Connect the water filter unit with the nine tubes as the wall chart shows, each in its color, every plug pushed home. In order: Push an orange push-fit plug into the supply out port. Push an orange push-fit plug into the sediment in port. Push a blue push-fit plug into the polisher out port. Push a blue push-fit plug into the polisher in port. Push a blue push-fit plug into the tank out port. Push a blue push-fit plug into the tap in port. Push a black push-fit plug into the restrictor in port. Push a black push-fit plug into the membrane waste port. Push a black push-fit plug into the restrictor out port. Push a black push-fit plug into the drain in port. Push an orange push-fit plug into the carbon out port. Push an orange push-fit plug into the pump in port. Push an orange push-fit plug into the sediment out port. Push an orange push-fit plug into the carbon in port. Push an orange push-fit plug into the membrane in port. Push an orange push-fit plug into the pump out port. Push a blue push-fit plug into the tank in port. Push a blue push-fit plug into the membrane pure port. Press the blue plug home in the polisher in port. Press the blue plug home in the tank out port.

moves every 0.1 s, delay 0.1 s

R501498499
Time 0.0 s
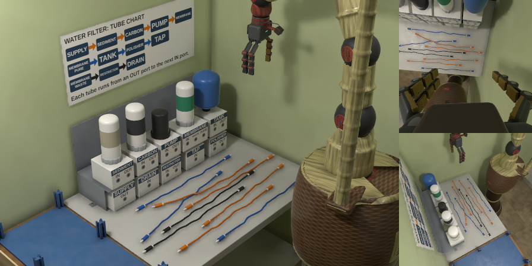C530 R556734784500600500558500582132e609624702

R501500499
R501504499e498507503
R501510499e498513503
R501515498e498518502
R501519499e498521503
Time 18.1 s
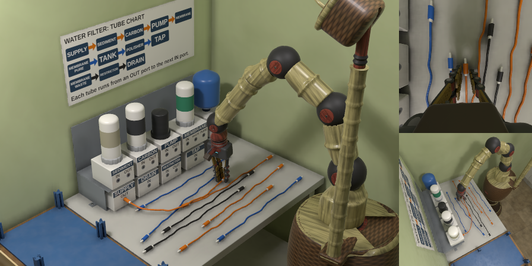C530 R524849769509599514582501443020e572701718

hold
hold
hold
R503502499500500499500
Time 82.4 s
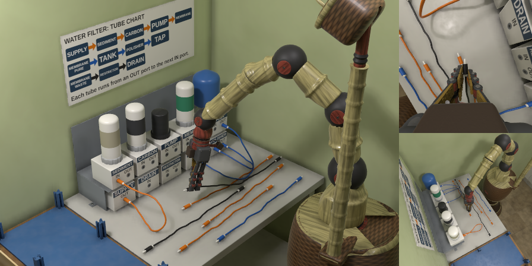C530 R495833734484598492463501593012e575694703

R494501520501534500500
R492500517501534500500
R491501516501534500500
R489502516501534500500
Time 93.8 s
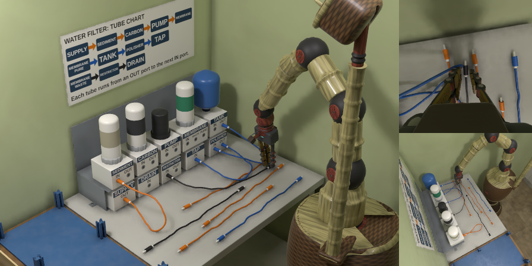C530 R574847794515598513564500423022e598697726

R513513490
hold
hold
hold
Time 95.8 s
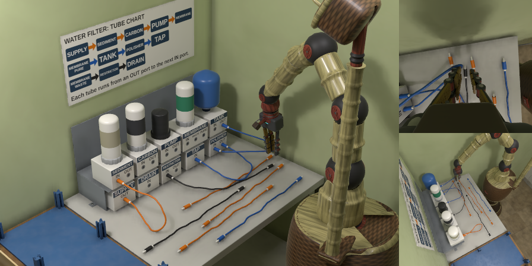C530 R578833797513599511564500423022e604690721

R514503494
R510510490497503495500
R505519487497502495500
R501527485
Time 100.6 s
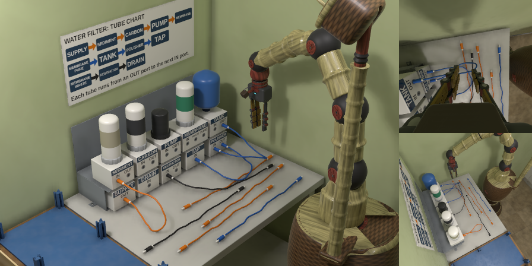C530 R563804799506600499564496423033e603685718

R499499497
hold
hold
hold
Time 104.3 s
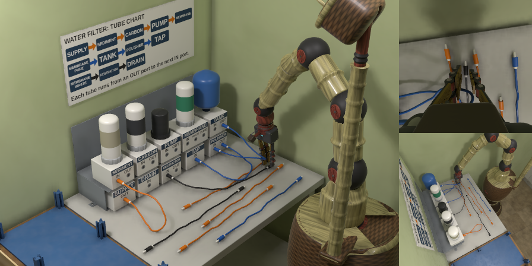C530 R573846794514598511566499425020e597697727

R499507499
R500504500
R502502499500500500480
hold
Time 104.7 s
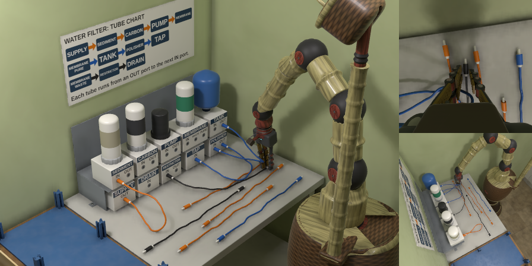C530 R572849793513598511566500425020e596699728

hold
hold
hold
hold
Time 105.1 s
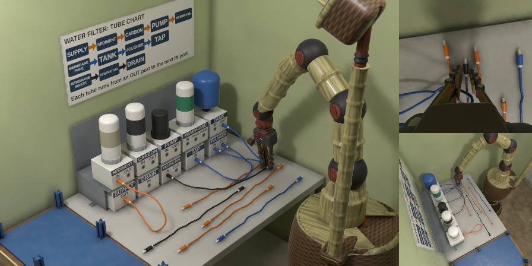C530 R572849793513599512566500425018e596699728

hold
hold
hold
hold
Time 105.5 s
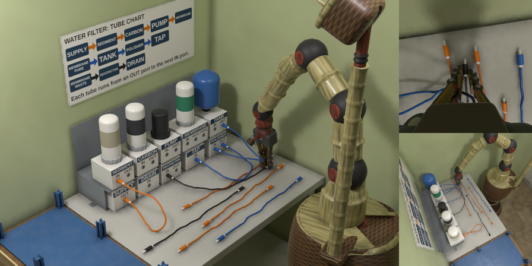C530 R572849793513598512566500425013e596699728

hold
hold
hold
hold
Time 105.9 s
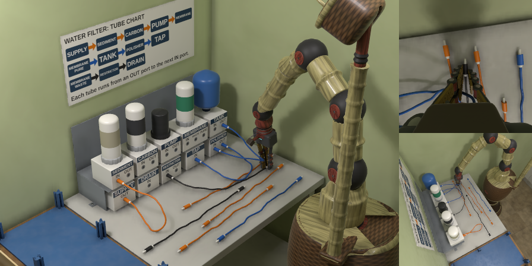C530 R572849793513598512566500425012e596699728

R506494495500498500500
R511486490500494500500
R517477480500485500500
R520472468500476500500
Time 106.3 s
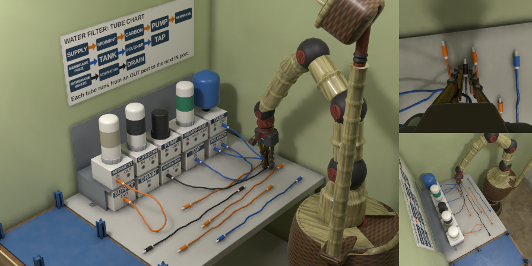C530 R574847792512598512569500427012e598696726

R509466461500469500500
R492461459499467499500
R474460462499469499500
R462462466498471499500
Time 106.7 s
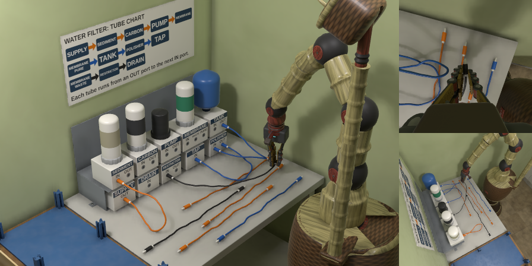C530 R578833777506598517592501461012e608685707

R454463472498470500500
R449465480498469500500
R445471490499469501500
R441477501499468501500
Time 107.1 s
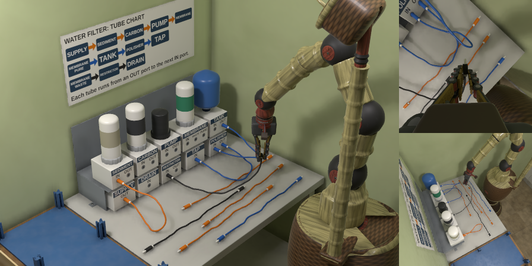C530 R560818765500598518600499504012e610679694

R440485514498469501500
R440491524499471501500
R443497530499473501500
R446499531500475501500
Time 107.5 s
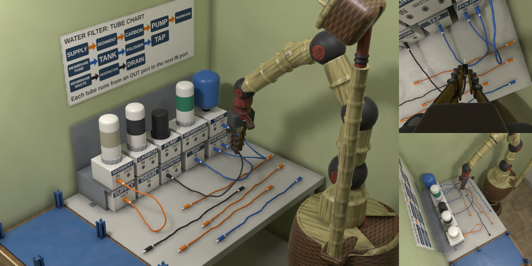C530 R535812769493599515588499547012e601681700

R453504530500480501500
R460508527500486502500
R470512522500492502500
R478512518501496501500
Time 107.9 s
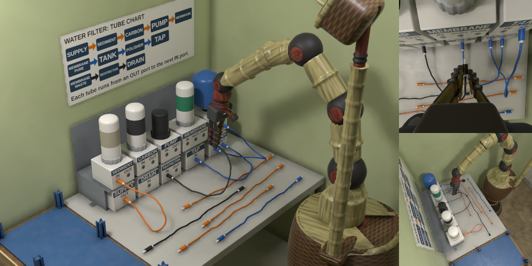C530 R515814781489599512571500570012e587688713

R488507510501499501500
R496502503
hold
hold
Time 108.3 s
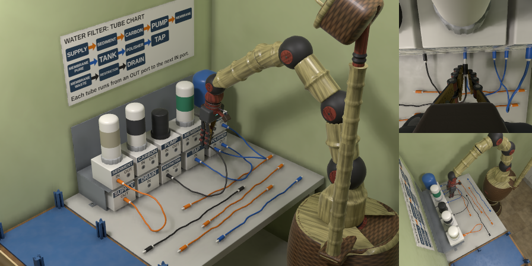C530 R508817786488599512568500573012e582692717

hold
hold
hold
R501499500
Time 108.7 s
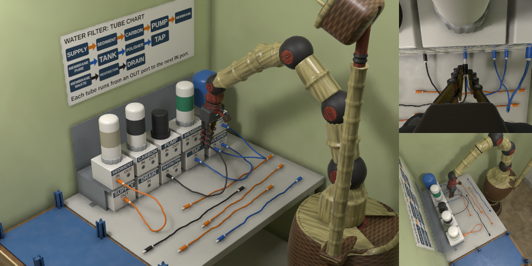C530 R508818786488598512569500573012e582692717

hold
hold
R497497505
R492496509
R490497510
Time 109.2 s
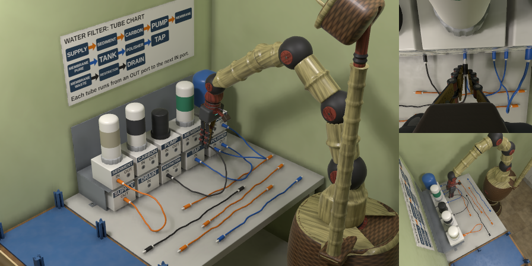C530 R507817788487598512569500573012e582692718

R492498509
R493498507
R493497507501500501500
R492497510502500502500
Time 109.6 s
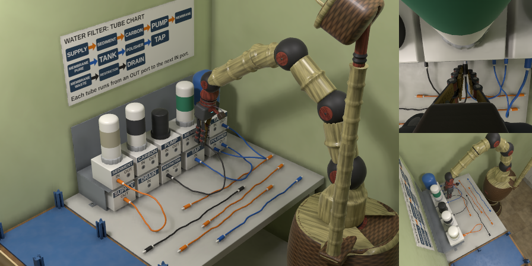C530 R503817791488599512568500573012e579695721

R489497512503500504500
R487496514504500504500
R485495515504500505500
R486495514504500505500
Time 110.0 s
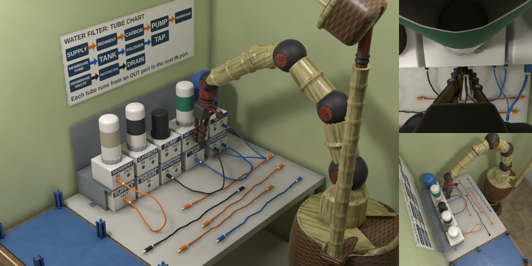C530 R502817793487598512568500573012e577697722

R487495513
R492496509503500503500
R497497504502500501500
R501498500501501501500
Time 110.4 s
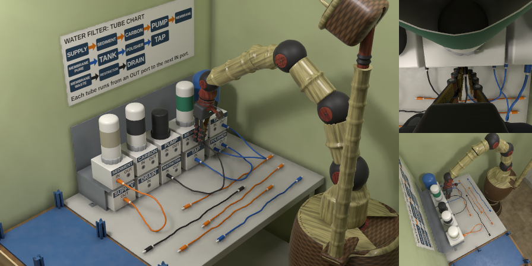C530 R502817793487598512568500573012e576697723

R504498497500501501500
R505499497
R505499497500500500500
hold
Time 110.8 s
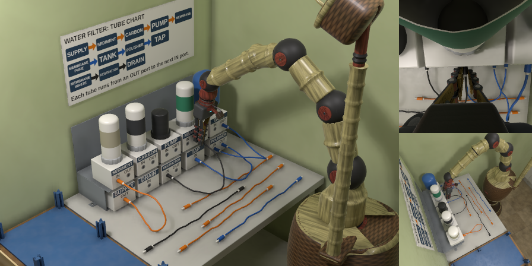C530 R502817793486598512568500573012e578696722

hold
R504498497499500499510
R505498497499500499508
hold
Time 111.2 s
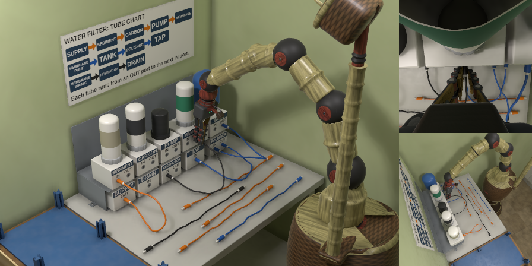C530 R502817793487598512568500573012e578695721

hold
hold
R503498498
hold
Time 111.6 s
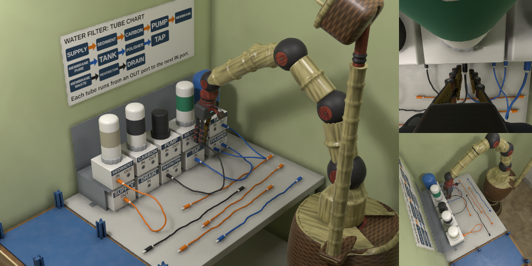C530 R503817792487598512568500573020e579695721

hold
R502494498500501500500
R508484493
R517477485500506500500
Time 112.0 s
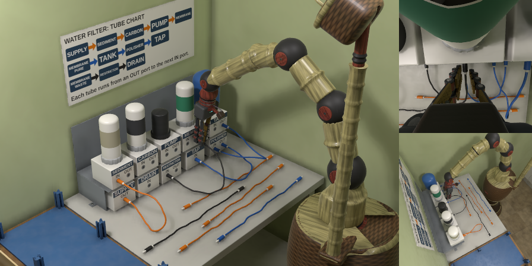C530 R503816791488599512569500573020e578695721

R527477477500515500500
R532485472500524500500
R534497471500530500500
R534507471500533499500
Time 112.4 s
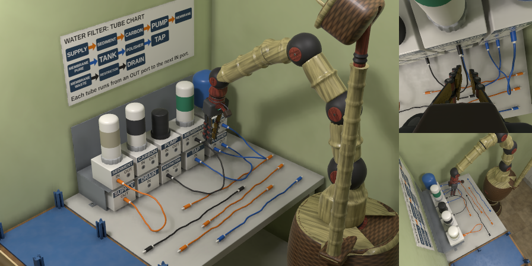C530 R514809782490598515585501553020e587687712

R534510472500534499500
R532512473499535499500
R531515474499535500500
R530519476500535499500
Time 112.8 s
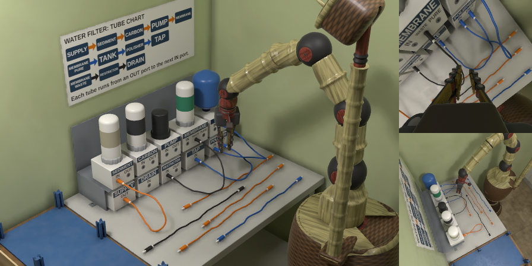C530 R528814770499598518600500506020e594684704

R528522478500534499500
R525525479500534500500
R523527481500534500500
R520525484500530500500
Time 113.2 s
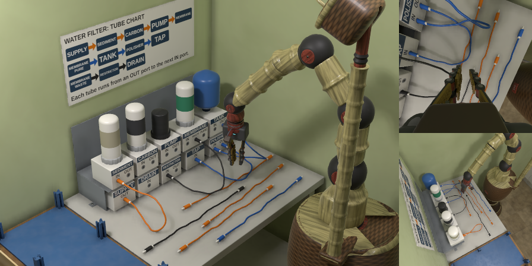C530 R539824761507598516590500457020e595684702

R516522487499524500500
R510514492499516500500
R505505497500507500500
R502499500
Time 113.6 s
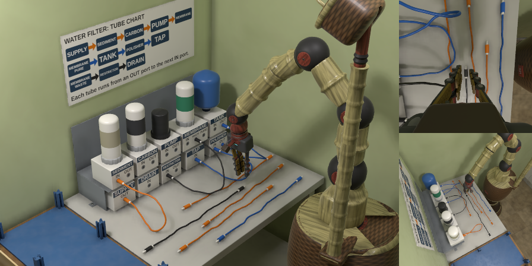C530 R544833756512598512573500432020e592687703

hold
hold
hold
hold
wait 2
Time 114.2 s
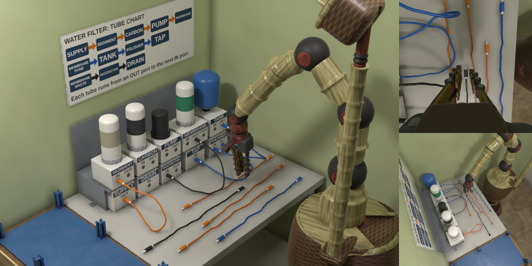C530 R544833756512598513573500432020e592687703

R497506495
R493515491
R490524488500501500500
R490526488
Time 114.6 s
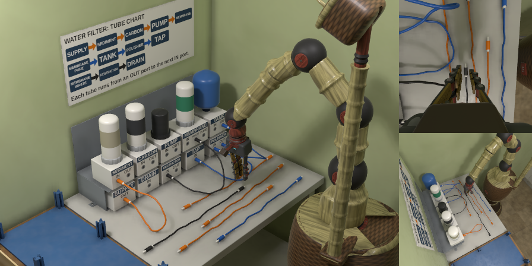C530 R542837754512598513573500432020e590689704

R494524492
R499519496
R502513499
R502509500
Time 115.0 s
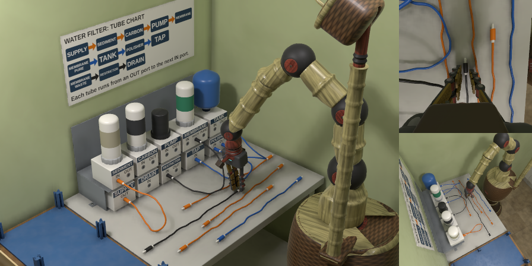C530 R539847751513598513572500431020e583694706

R502505501
hold
R502501500499500500480
hold
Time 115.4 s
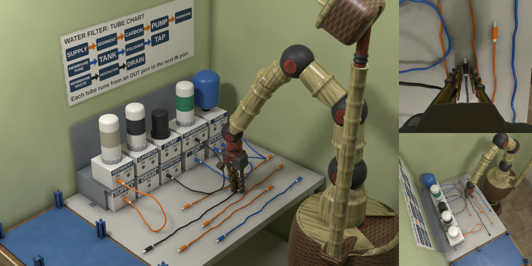C530 R539849751512599513572500431020e581695707

hold
hold
hold
hold
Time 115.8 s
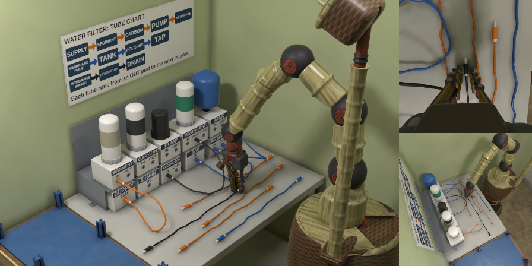C530 R539849751511599512572500431017e581695708

hold
hold
hold
hold
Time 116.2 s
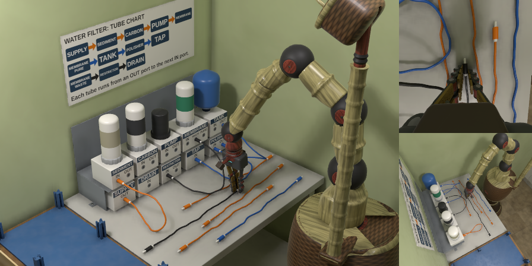C530 R539849751511599512572500431013e581695708

hold
hold
hold
hold
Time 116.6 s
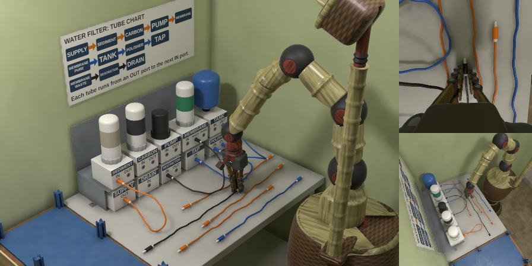C530 R539849751512599512572500431012e581695708

R501489499
R499476499500499500500
R492460501500497500500
R486450502500495500500
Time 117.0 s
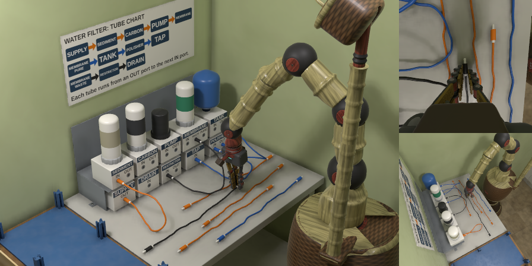C530 R538843751511599513573500432012e584693706

R477444503500492500500
R470445501500489499500
R460457499499484499500
R451473497499478500500
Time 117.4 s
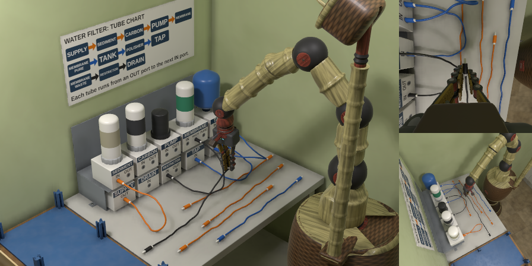C530 R528821751510598515582500442012e590686699

R453493499500472500500
R461506503500467501500
R472514506499465501500
R479516508499465502500
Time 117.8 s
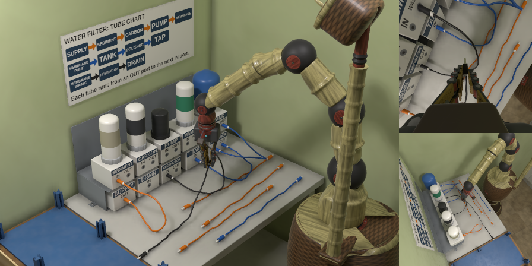C530 R508819751504598517598499481012e582688700

R484518509500465502500
R485519510500465501500
R484520512500465501500
R483522514500466501500
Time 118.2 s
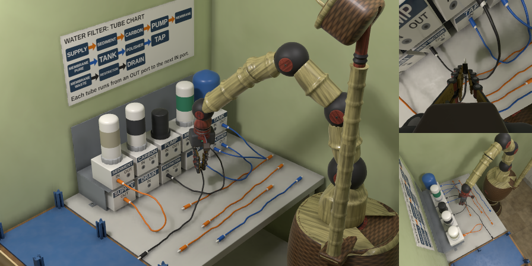C530 R501827755495599516595499532012e577692704

R482524516500468501500
R480524518500472501500
R481522518500481501500
R484517516500490501500
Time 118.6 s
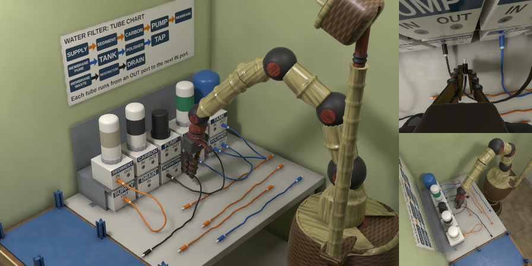C530 R492838762489599512573500569012e569699711

R492508509501496501500
R499501502
hold
hold
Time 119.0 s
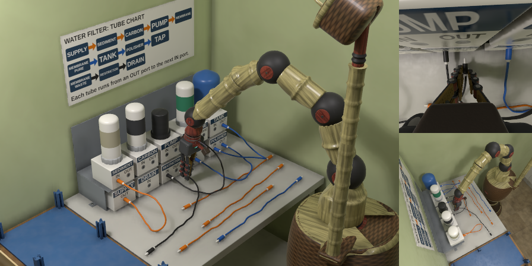C530 R488842765487598512568500573012e565704715

hold
hold
R496498505
R492497509499500500500
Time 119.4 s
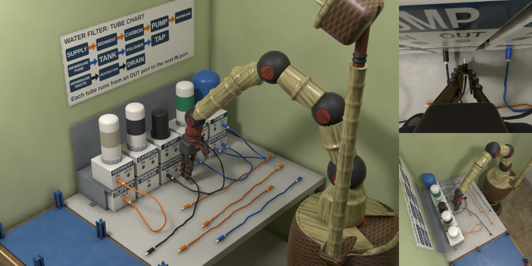C530 R488842765487598512569500573012e565704715

R491498510
R493499509
R494498508
R494497507501500501500
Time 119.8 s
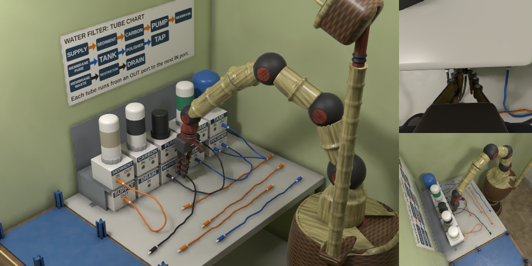C530 R484842769488599511569500573012e562706717

R491497509502500502500
R488496512503500503500
R487495513504499504500
R484494515504499505500
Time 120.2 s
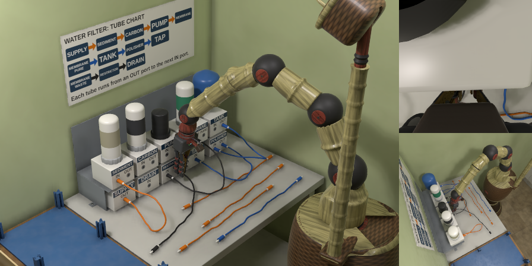C530 R482842771487598512569500573012e561708719

R486494513504500505500
hold
R491496508503500504500
R497497503501500502500
